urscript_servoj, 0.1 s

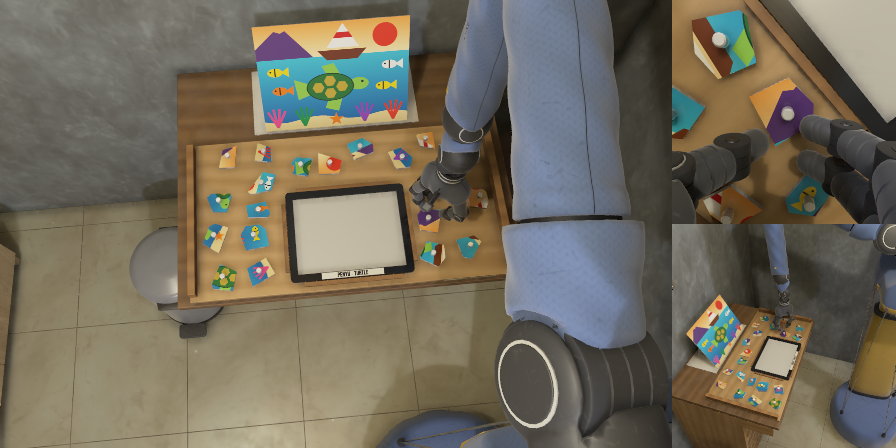R joints 22 109 -112 122 -1 -14 132, 23 -692 71, 1 0 -100, 66 -75 0, 22, tips 0 -23 176, 15 22 178, -15 22 178. Torso joints 914. Base. Camera 322 -210 1348, -5 -35 -94, -99 14 0
servoj([0.3853, 1.8978, -1.9559, 2.1226, -0.0107, -0.2500, 2.3025])
rq_move(218)
set_thumb([0.000, -0.023, 0.176])
set_index([0.015, 0.022, 0.178])
set_middle([-0.015, 0.022, 0.178])
set_torso([0.914])
set_base([0.000, 0.000, 0.0000])

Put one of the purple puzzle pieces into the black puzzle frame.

servoj([0.3864, 1.8903, -1.9486, 2.1202, -0.0183, -0.2544, 2.2987])
rq_move(217)
set_thumb([0.000, -0.023, 0.177])
set_index([0.015, 0.021, 0.178])
set_middle([-0.015, 0.021, 0.178])
set_base([0.000, 0.000, 0.0002])
